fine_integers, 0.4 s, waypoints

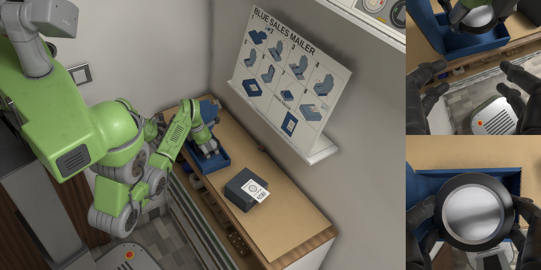R 519 -51 945, 30 -6 -95, -28 -96 -3, 87, tips 19 -54 146, 18 48 146, -18 39 145, -18 -40 146. L 399 37 990, 53 -37 -76, -57 -82 0, 71, tips 19 44 147, 18 -44 147, -18 -44 147, -18 44 147. Base. Camera -164 -756 2050, 47 50 -73, 73 -69 0
51911,-5110,94456,30580,-4501,4890,8685,1890,-5445,14642,1842,4840,14612,-1842,3906,14542,-1842,-3973,14567,39902,3651,98984,26460,-8288,9718,7140,1882,4367,14693,1842,-4373,14652,-1842,-4389,14675,-1842,4384,14707,0,0,0

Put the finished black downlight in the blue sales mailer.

52342,-4247,92148,30586,-4500,4893,7214,1794,-1875,14268,1942,-260,13313,-1742,-198,13343,-1742,323,13266,39926,3686,98972,26438,-8285,9772,7074,1878,4390,14694,1842,-4351,14677,-1842,-4411,14700,-1842,4415,14707,12,5,2
